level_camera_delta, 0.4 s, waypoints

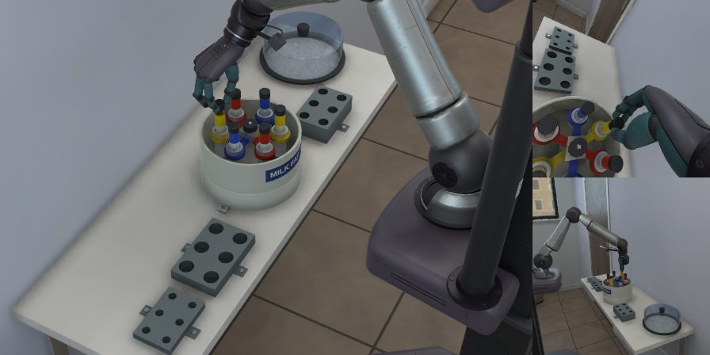R -100 1156 1378, 0 100 0, -85 0 -53, 15, tips 15 31 125, 25 60 126, 6 61 125, -10 42 56, -22 41 51. Base. Camera 1365, 0 71 71, 100 0 0

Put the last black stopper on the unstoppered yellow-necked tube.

R498511500501500501485t503519494i497488496m500492496r500501499l501499501 B500500500
